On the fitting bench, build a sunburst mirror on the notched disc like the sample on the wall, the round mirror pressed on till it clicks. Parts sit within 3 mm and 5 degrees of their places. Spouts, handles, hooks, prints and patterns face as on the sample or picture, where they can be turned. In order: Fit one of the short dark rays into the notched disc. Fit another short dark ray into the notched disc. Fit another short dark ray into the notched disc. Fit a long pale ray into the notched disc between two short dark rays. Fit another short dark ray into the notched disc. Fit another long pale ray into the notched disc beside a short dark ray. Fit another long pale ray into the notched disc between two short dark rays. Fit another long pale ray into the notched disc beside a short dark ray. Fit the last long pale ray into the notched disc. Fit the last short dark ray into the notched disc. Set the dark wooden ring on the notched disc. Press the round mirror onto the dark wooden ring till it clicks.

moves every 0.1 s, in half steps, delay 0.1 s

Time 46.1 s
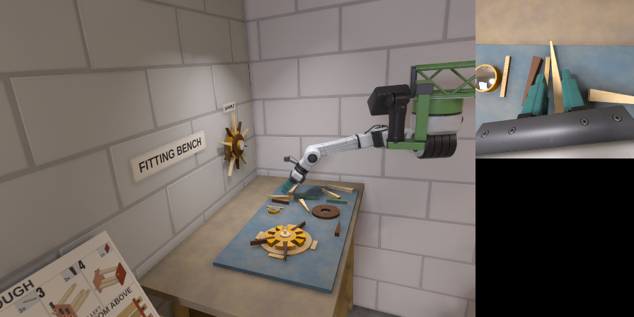C516 R548653612438577515524500597024e664589593

R500538500
R500524500
R500512500
R500504500
hold
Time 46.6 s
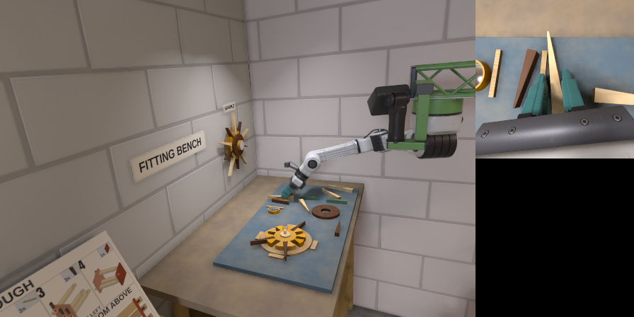C516 R548661612438577515524500597024e663594592

hold
R500498500500502500476
hold
hold
hold
hold
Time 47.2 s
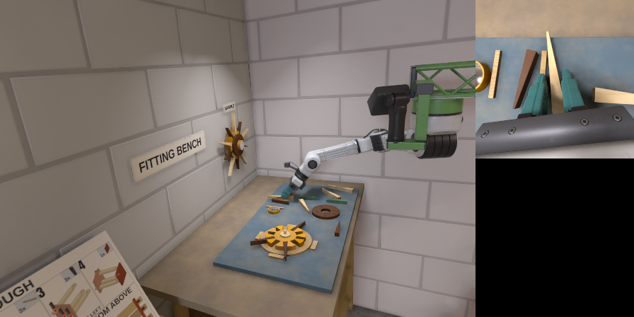C516 R548661612439577515525500597024e663594593

hold
hold
hold
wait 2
R500468494500496500500
R497436486500492500500
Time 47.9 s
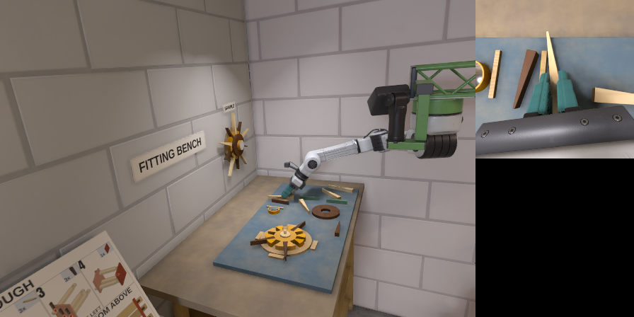C516 R548660612439578515524500597014e663594593

R491422460500484500500
R481428433500478500500
R477444411500474500500
R472460399500474500500
R472476391500474500500
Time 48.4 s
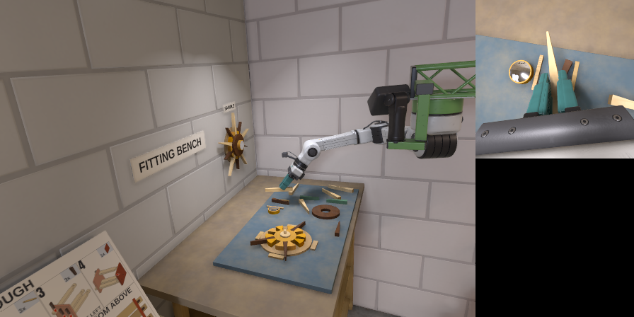C516 R544643596437577504507500600014e663584594

R470484389500474500500
R472492391498474500500
R472496391498472500500
R472498389500472500500
R472500389500474500500
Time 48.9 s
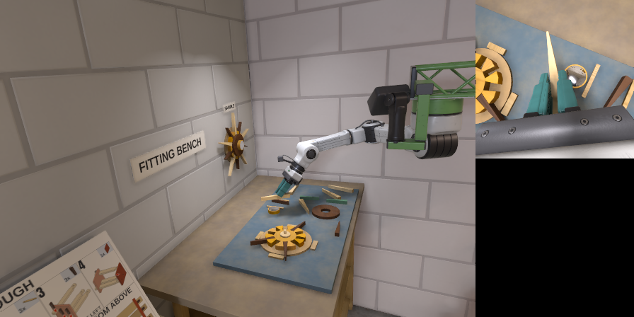C516 R536640567438577489482500598014e654583594

R472500389500474500500
R472500389500474500500
R472498389500474500500
R474500391498474500500
R474502391498474500500
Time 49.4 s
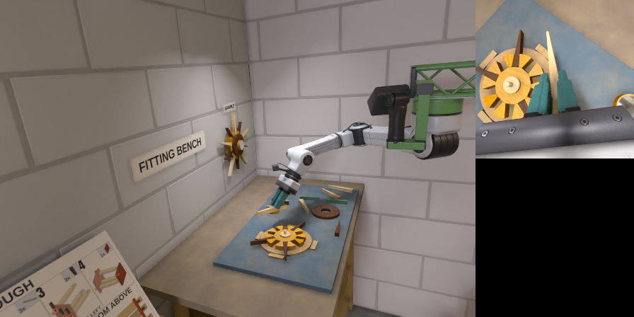C516 R529640540442578476461500592014e637583591

R472504391500474500500
R472508391500474500500
R474516393500474500500
R476530399500474502500
R481540411500476502500
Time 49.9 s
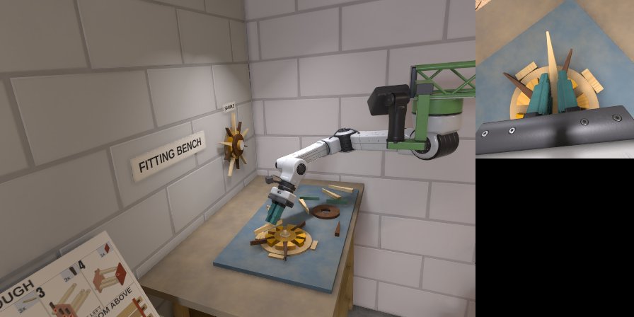C516 R522642511450578462440501580014e618587582

R488548438500482500500
R493546468500486500500
R498530488
hold
R502500500
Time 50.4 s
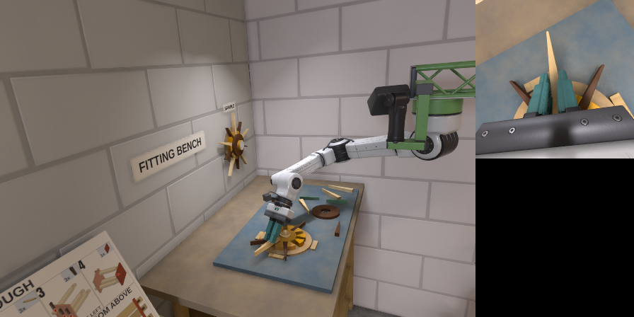C516 R519653497456577455429500570014e609595574

hold
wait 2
R500500500
R500506500
R500510500
R500510498
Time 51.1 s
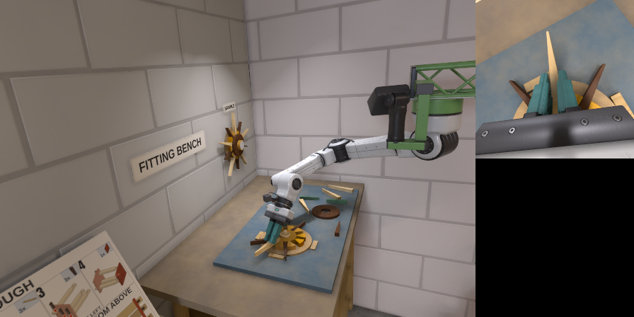C516 R519654497456578455429500570014e609596574

R500510498
R500512500
R500512500
R500510500
R502510500
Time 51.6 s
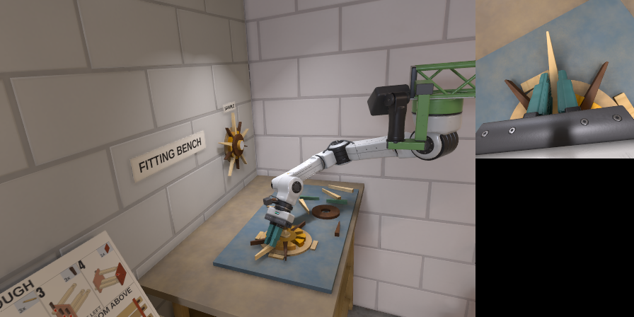C516 R519657497456578455429500570014e609598573

hold
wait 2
R500500500500500500515
hold
hold
R500498500
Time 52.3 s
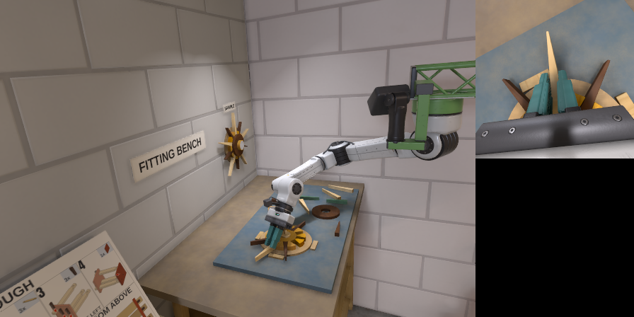C516 R519659497456577455429500570016e609598573

hold
hold
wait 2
R504472502
R514444505500498498500
R541436516502492496500
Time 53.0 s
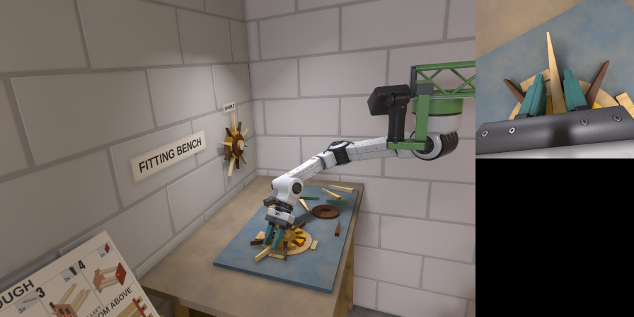C516 R519657497456578455429500570029e609597574

R569446527504488496500
R587460535506488496500
R595474536506486496500
R597488538506486496500
R597494538506486494500
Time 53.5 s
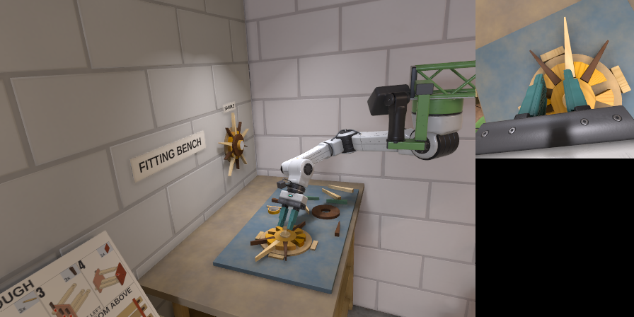C516 R537644504462581454422500563029e622588584

R597496538506486494500
R599500538506486496500
R600504540506486496500
R600508540506486496500
R597512538506486496500
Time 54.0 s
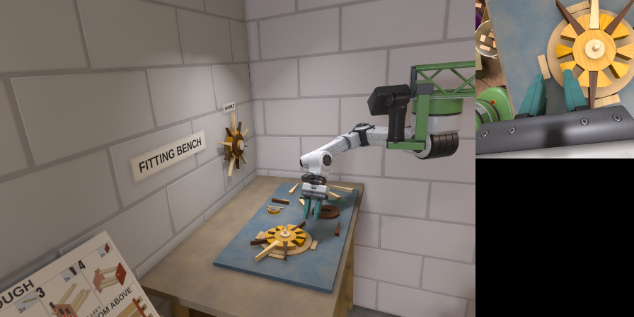C516 R563643515471584455415499553029e645584592

R595518538506488496500
R589528537506488496500
R579538531506488496500
R555544520504490496500
R531544513504492498500
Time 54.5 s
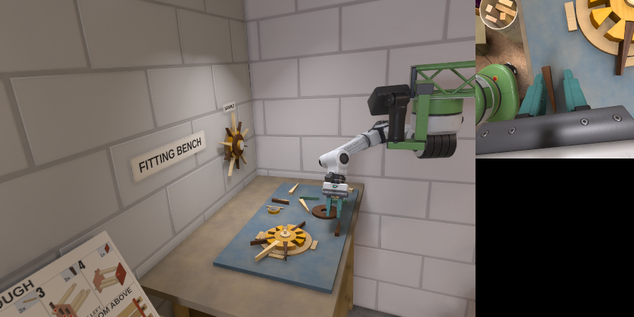C516 R587650525479588457410499543029e668584594

R512528506
R504510502
hold
hold
R500520500500498498500
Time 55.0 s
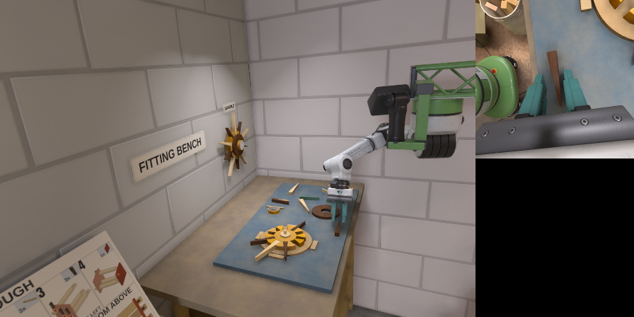C516 R592656526481588457408499540029e672587593

R500538502
R500538502
R500524500
R500512500
hold
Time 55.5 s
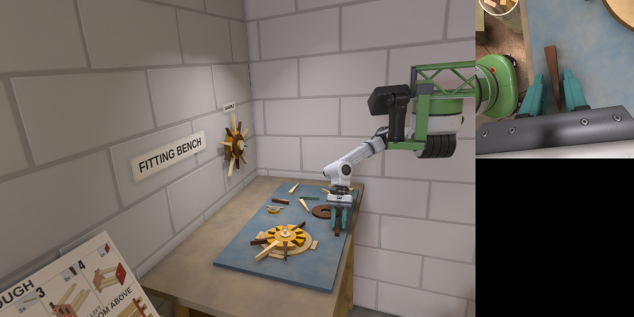C516 R592663526482589457408500539029e671591593

hold
hold
R500498500500500500471
hold
hold
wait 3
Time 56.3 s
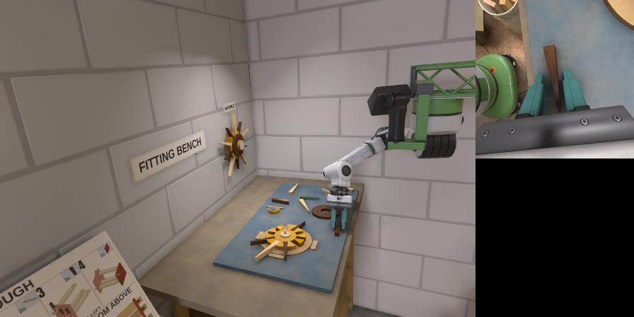C516 R592663527482589457408500539023e671591593

hold
hold
hold
hold
R496468500500496500500
R486438501500490500500
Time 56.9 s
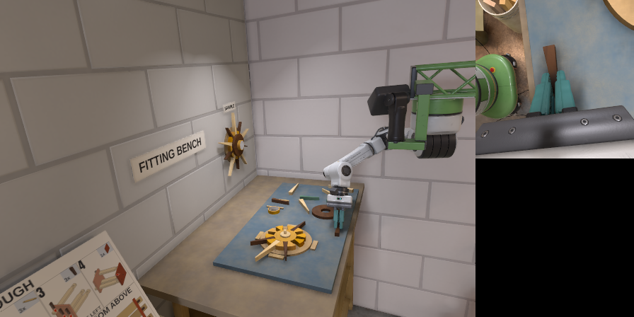C516 R592663527482589457408500539009e671591593

R460428505500478500500
R432434507500470500500
R412450509500466500500
R402468510500464500500
R396484512500464500500
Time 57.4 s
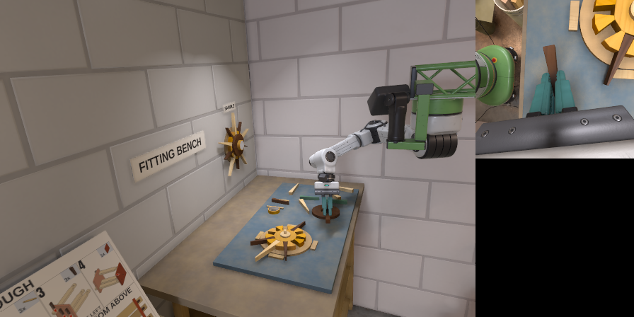C516 R578647528491589455402500520009e655583594

R396492512500464502500
R396498514500464502500
R394502514500464500500
R396508514502464500500
R398512514502466502500
